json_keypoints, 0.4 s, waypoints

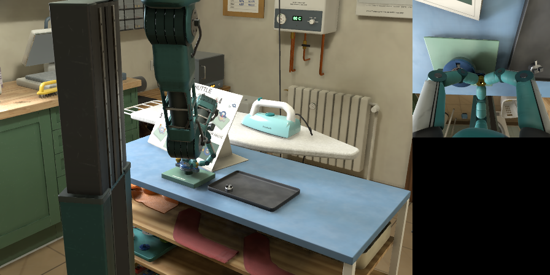R 68 435 59, 0 0 -100, 54 -84 0, 14, tips 0 -15 135, 13 8 135, -13 8 135. Base. Camera 307 -1081 691, -13 94 -32, 99 14 1
{"arm": {"points": [68.4, 435.6, 179.0, 59.3, 449.5, 58.9, 77.6, 421.0, 59.0], "thumb": [0.0, -15.0, 135.1], "index": [13.2, 7.6, 134.5], "middle": [-13.4, 7.7, 135.4]}, "base": [0.0, 0.0, 0.000]}

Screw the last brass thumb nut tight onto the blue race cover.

{"arm": {"points": [68.6, 434.5, 179.4, 56.9, 448.9, 59.5, 79.8, 420.2, 59.4], "thumb": [0.0, -17.2, 135.3], "index": [14.4, 8.7, 134.8], "middle": [-14.5, 8.8, 135.6]}, "base": [-0.1, 0.0, 0.000]}
